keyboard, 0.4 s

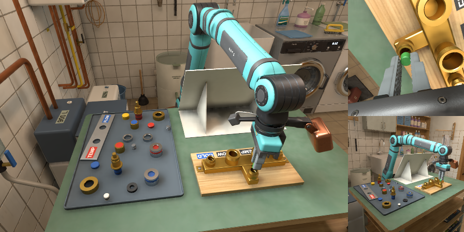R 234 465 427, -1 100 0, 11 0 99, 15. Base. Camera 1392, 0 58 82, 100 0 0

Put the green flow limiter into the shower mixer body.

> a1 f5 s1 x4
